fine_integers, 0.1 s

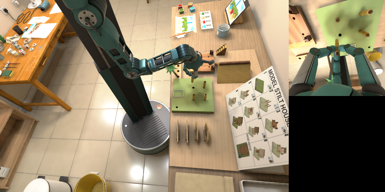R 210 358 157, 0 1 -100, 23 -97 -1, 8, tips 0 -11 151, 12 7 152, -10 6 152. Base. Camera 715 -32 975, -55 8 -83, 45 87 -20
21023,35781,15717,-31145,-3580,19,783,0,-1116,15134,1192,688,15183,-1016,586,15197,0,0,0

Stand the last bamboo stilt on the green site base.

22710,35450,13208,-31225,-2764,-120,0,0,341,14273,-709,-455,13893,881,-511,13905,11,0,-6
